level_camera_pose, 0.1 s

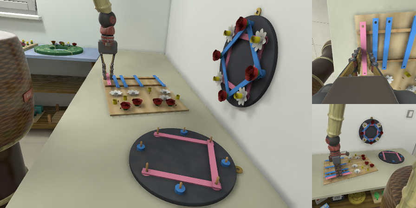R -227 326 1001, 0 100 0, 96 0 30, 17. Base. Camera 1161, 4 42 90, 100 -10 0
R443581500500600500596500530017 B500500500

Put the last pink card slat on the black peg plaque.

R448576491500600500597500526012
